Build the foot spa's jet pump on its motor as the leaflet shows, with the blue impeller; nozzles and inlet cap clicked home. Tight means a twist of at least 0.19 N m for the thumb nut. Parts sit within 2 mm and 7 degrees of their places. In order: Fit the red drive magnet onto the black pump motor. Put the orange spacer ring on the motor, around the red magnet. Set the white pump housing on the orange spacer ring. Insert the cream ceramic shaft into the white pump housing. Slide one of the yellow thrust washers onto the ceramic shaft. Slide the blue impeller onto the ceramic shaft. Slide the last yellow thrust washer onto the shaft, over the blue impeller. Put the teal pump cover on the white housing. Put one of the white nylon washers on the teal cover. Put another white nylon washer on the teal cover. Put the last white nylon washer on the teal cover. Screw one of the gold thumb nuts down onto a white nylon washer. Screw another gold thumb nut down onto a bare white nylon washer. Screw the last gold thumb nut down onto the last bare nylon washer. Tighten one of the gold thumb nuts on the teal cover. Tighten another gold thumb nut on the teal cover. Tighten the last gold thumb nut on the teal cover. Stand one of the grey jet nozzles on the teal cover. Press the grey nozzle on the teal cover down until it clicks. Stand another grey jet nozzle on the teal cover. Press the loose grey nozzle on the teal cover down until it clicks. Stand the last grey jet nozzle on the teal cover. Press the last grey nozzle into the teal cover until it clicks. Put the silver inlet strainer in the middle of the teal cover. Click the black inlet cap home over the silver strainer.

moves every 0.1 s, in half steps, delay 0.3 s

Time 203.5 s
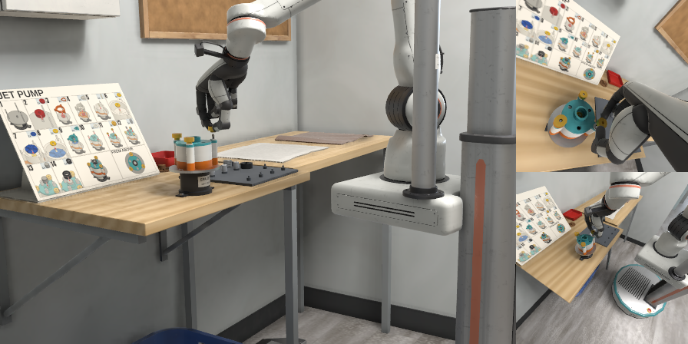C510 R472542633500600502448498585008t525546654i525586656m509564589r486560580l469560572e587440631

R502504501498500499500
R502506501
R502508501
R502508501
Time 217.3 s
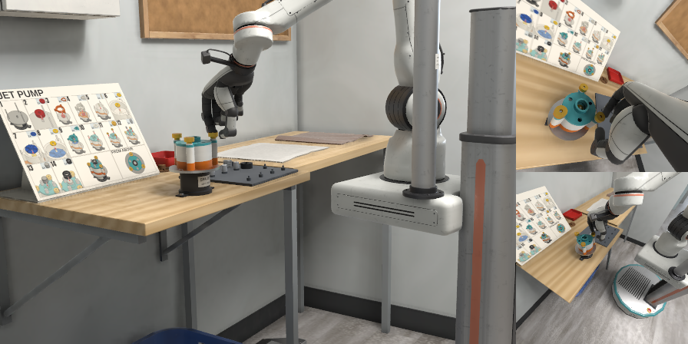C510 R476546633499600502448498586013t525543655i524593657m509562605r486557593l470556584e589440631

R479498517i500498499
R480498495i500502501
R477498487i499503501
R476500489t502504499
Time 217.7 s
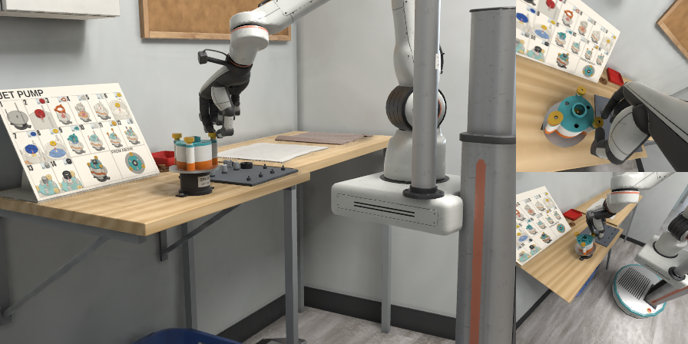C510 R473546636500600502448499585013t523540655i525587655m509562605r486557593l470556584e587441631

R494500480t502505499
R515498472t502505499i500501500
R525496485t501502499
R523498507t500499500
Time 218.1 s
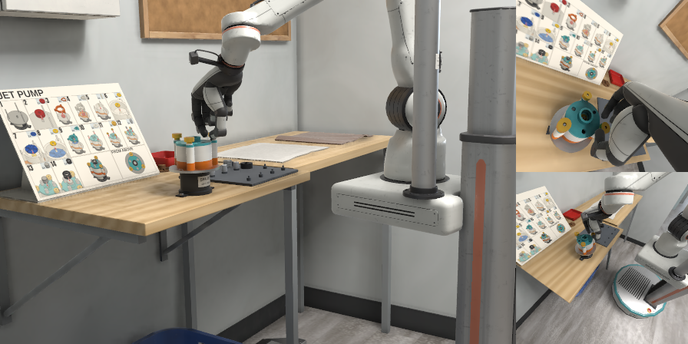C510 R469547632500600502448498585012t524542655i525590656m509562605r486557593l470556584e583441630

R526500515
R528500515i500496499
R511500523
R489500532i500495498
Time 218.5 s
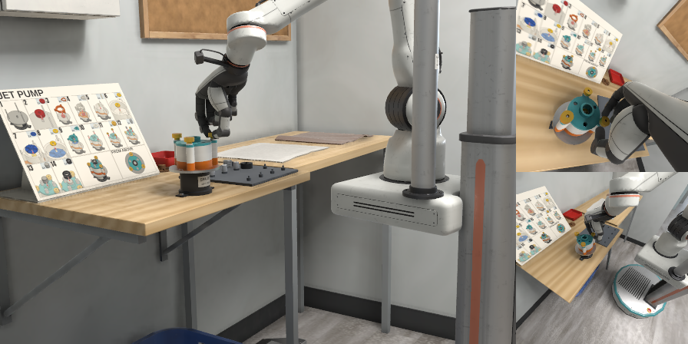C510 R474546632499600502448498585013t525543654i524594657m509562605r486557593l470556584e587441631

R479500517i500498499
R479498492i500500501
R477498487i500501501
R476500489t502504499
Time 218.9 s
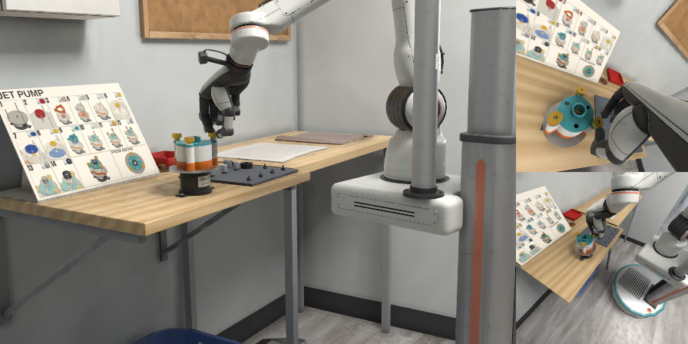C510 R473546636500600502448498585014t523540655i525590656m509562605r486557593l470556584e586441631

R496500480t502505499
R515498472t502505499
R525498485t501501500
R523498507t500499500
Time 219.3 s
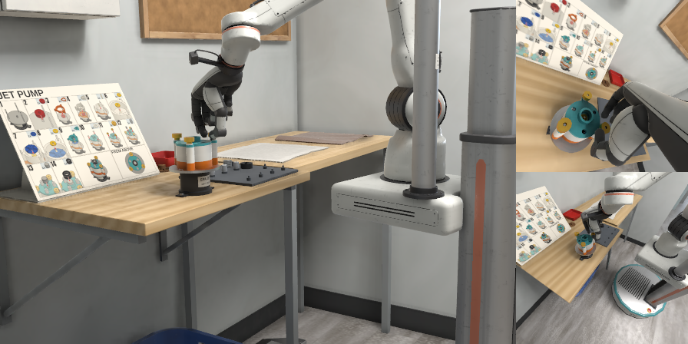C510 R469547632500600502448498585012t524543655i525591657m509562605r486557593l470556584e583441630

R526500515i500498499
R528500515i500496498
R510500525
R489500532i500495498
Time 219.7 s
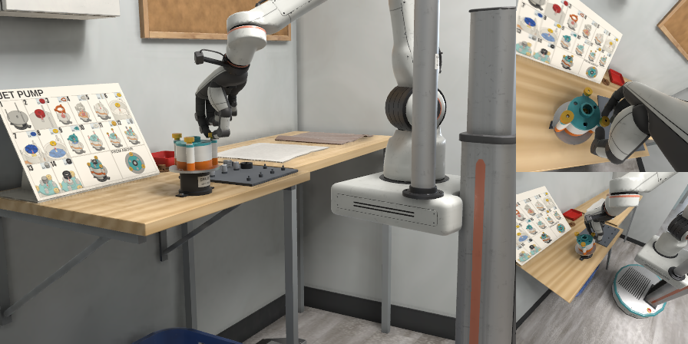C510 R474546632499600502448498585013t525543655i525594658m509562605r486557593l470556584e587441630

R480500515i500498500
R479498492i500500501
R477498487
R476500489t502504499
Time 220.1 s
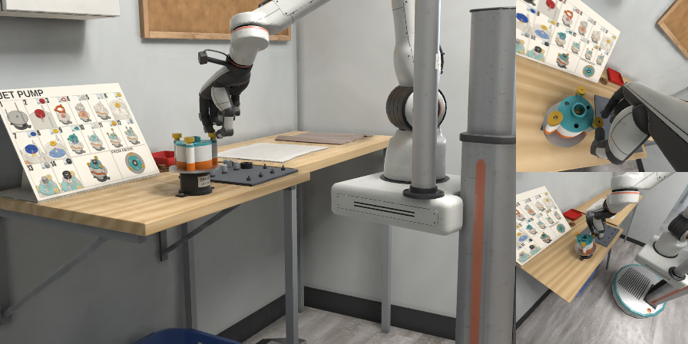C510 R473547636500600502448498585014t523540655i525590656m509562605r486557593l470556584e586441631

R494498480t502505499
R515498472t502505499
R525498485t501502500
R523500507t500499500
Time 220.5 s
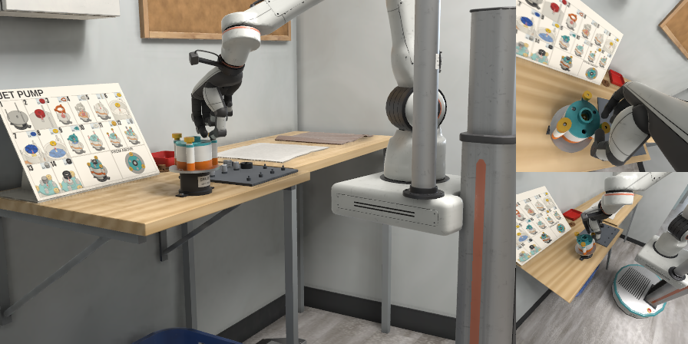C510 R469547632500600502448498585012t524542655i525590657m509562605r486557593l470556584e583441629

R528500515
R531500514i500497498
R511500523i500496498
R487500532i500496498
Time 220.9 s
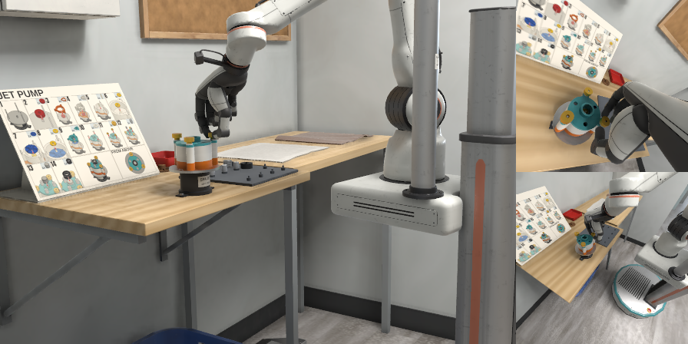C510 R474546632499600502448498585013t525543655i524594658m509562605r486557593l470556584e587441630

R477500516
R478498494i500499500
R477498487i500500501
R476498489t502504499
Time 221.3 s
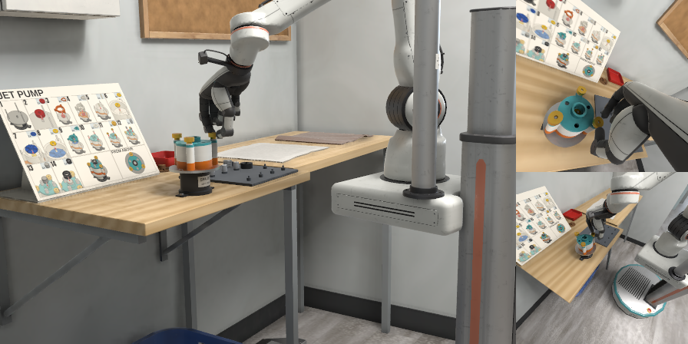C510 R473547636500600502448498585015t523540655i525590656m509562605r486557593l470556584e586441631

R496498480t502505499
R516498470t502505499
R525498485
R523500507t500499500
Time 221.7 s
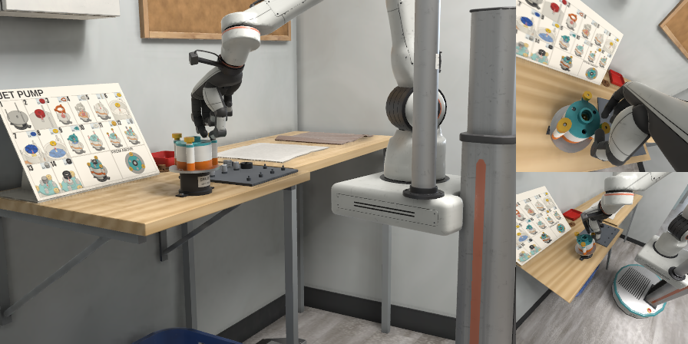C510 R469547632500600502448498585013t524542655i525591657m509562605r486557593l470556584e583441630

R528502515i500498499
R528500515i500497498
R511498523i500495498
R488498530i500495498
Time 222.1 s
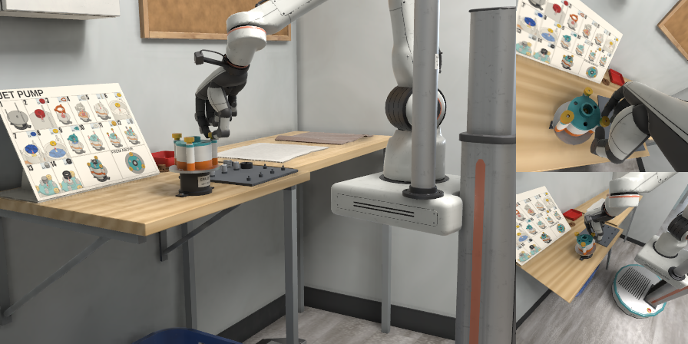C510 R474547632499600502448498585013t525543655i524594658m509562605r486557593l470556584e587441630

R479500517i500498499
R480500495i500501500
R477498487
R476500489t502504499
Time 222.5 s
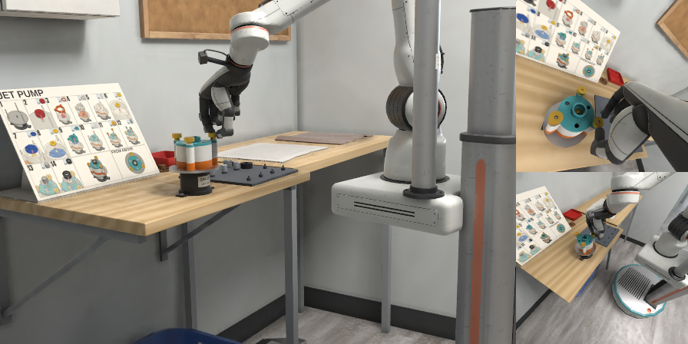C510 R473547636500600502448498585014t523540655i525589656m509562605r486557593l470556584e586441631

R494500480t502505499
R516498470
R525498485
R524498509t500499500
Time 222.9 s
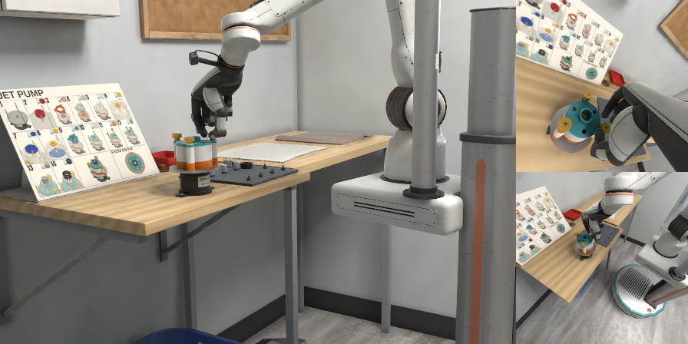C510 R469547632500600502448498585013t524542655i525591656m509562605r486557593l470556584e582441629

R527500517i500498500
R530500512i500496499
R521500503
R509500500i500495499
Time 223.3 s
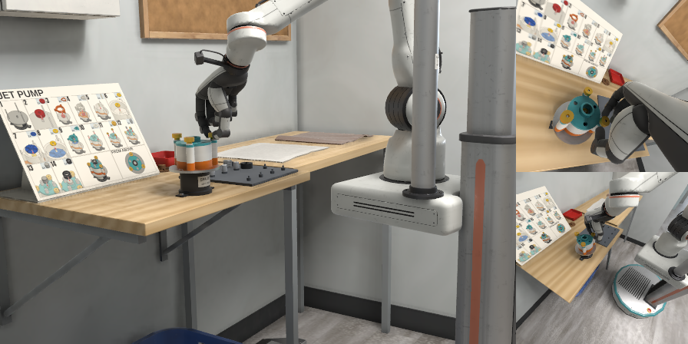C510 R474547632499600502448498585013t525543654i524594657m509562605r486557593l470556584e587441630

Ri501494498
hold
R501500503i501494498
R492498516i501494498
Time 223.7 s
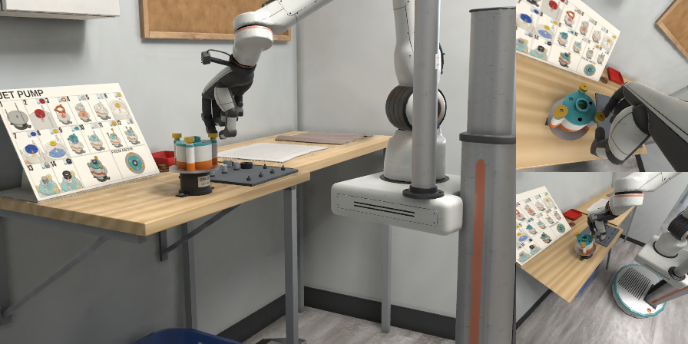C510 R476547633499600502448498586013t525543654i524593657m509562605r486557593l470556584e589440631

R482498529i501494498
R479498517i500498499
R480500495i500502501
R477500487i499503501
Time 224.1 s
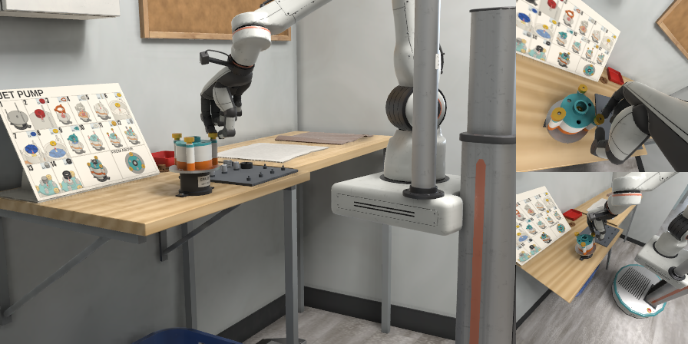C510 R474547636500600502448498585011t525543655i525588655m509562605r486557593l470556584e587440631

R476498489t502504499
R496498480t502505499
R516498470
R525498485
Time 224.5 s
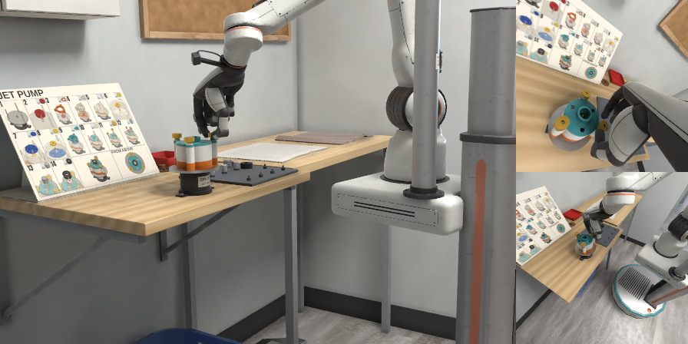C510 R469547634500600502448498585015t524540655i525590656m509562605r486557593l470556584e583441630

R523498508t500499500
R528502515
R529500514
R511500523i501495499
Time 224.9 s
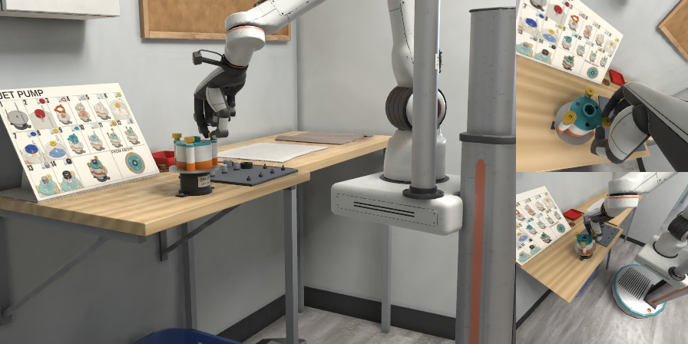C510 R472547631499600502448497585012t525544654i524593657m509562605r486557593l470556584e585441630

R489498532
R479500517
R478500494i500501500
R477498487
